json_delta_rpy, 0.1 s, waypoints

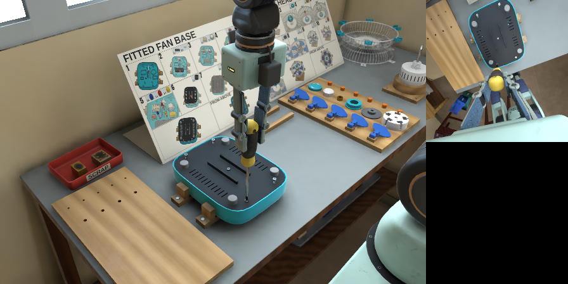R 375 -35 1017, 0 0 -100, -17 -99 0, 31. Base. Camera -25 461 1469, 57 -57 -59, -71 -70 -1

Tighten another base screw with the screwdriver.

{"arm": {"position": {"x": 2.1, "y": 0.7, "z": -2.0}, "rotation": {"roll": 0.4, "pitch": -0.1, "yaw": -41.5}, "grip": 0.16}, "base": {"forward": 0.4, "left": -0.3, "turn_left": 0.0}}
